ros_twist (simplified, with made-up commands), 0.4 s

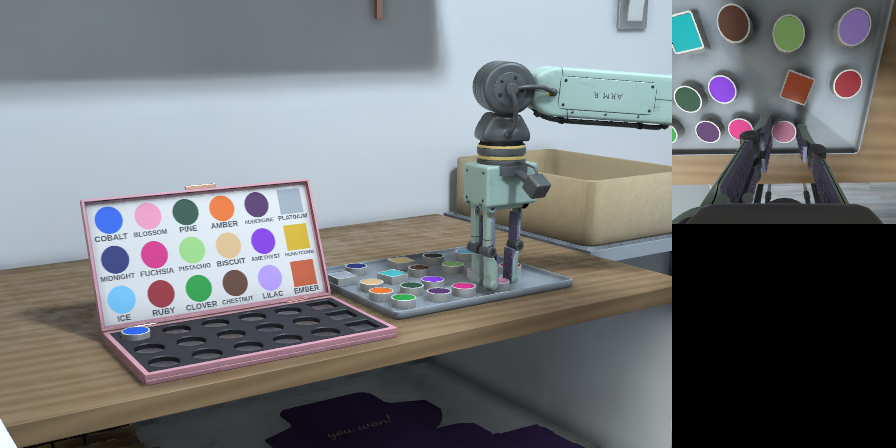R 596 2 30, 0 0 -100, -3 -100 0, 30. Base. Camera -332 812 345, 84 -50 -20, -52 -86 -1

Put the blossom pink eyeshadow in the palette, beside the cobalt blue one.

twist: {linear: {x: 0.001, y: 0.005, z: 0.032}, angular: {x: 0.00, y: 0.00, z: 0.00}}
gripper: {position: 0.027}
cmd_vel: {linear: {x: 0.000, y: 0.000}, angular: {z: 0.000}}
